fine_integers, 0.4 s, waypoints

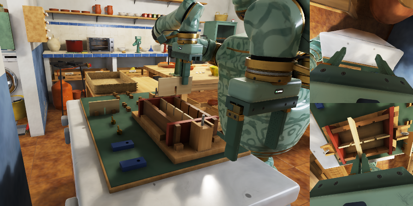R 421 29 201, 0 -1 -100, 9 -100 1, 5. L 468 393 166, -1 0 -100, 100 9 -1, 88. Base. Camera 741 632 347, -32 -89 -32, -94 33 4
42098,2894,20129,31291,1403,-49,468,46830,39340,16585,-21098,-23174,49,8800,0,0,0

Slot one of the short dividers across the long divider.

40777,7196,16444,31383,1411,-7,35,46824,39310,16634,-21104,-23180,53,8800,6,2,-2
